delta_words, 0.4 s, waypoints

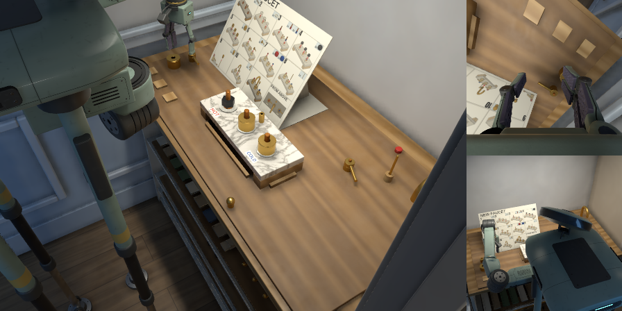R -168 707 1135, 0 100 -1, -87 1 50, 66. Base. Camera 838, 0 73 68, 100 0 0

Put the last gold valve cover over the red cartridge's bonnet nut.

R left 38 down 39 away 61 tipaway 1 ccw 13 B500500500
